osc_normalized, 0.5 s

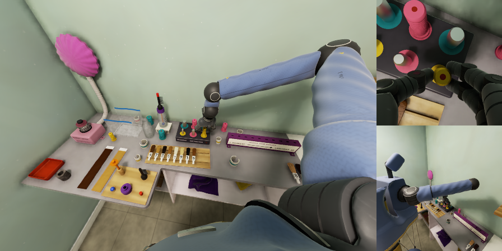R 671 -335 124, 36 -11 -93, -16 -99 5, 17, tips 0 -19 176, 15 20 178, -15 21 178. Head -19 44. Camera 134 -35 755, 68 -23 -70, -33 -95 0

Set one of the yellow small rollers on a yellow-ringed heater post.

[-0.003, 0.000, -0.044, 0.000, 0.000, 0.000, 0.98, 0.000, -0.022, 0.005, 0.000, 0.016, 0.002, 0.000, 0.014, 0.001, 0.000, 0.000]
